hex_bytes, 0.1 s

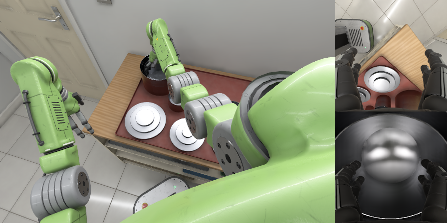R -44 658 629, 0 100 0, -96 0 26, 118, tips 18 -67 147, 18 67 147, -18 66 147, -18 -68 147. L -345 560 289, 0 100 0, -50 0 87, 126, tips 18 74 147, 18 -74 147, -18 -74 147, -18 74 147. Base. Head -30 60. Camera 740, 0 87 50, 100 0 0

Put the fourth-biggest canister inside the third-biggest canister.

8008008008008008002378007997E98008AD7D98008A07D88007617D9800800800800800800000800800800800800800800800800800800800800800800800800
